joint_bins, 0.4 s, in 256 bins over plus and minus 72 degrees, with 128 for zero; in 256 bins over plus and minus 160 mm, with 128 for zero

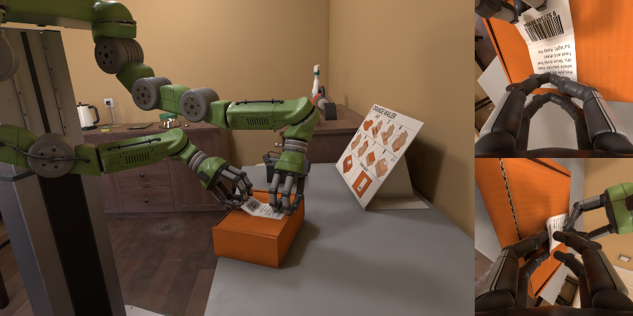R joints -51 -26 75 42 110 71 -133, 533 90 910, 84 -4 -55, 55 -3 84, 5, tips 18 -15 147, 18 6 144, -18 6 144, -18 -15 148. L joints -1 43 22 26 64 -119 -63, 641 87 890, -11 -41 -91, 24 88 -42, 0, tips 18 -1 142, 18 -9 146, -18 -8 146, -18 1 142. Torso joints 726. Base. Camera 840 -620 1255, -40 87 -29, 92 39 -7

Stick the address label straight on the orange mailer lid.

128 129 127 128 128 128 129 26 128 125 129 128 134 130 128 134 129 128 123 130 128 129 126 127 127 129 127 0 128 128 128 128 128 128 128 128 128 128 127 128 128 128 128 128
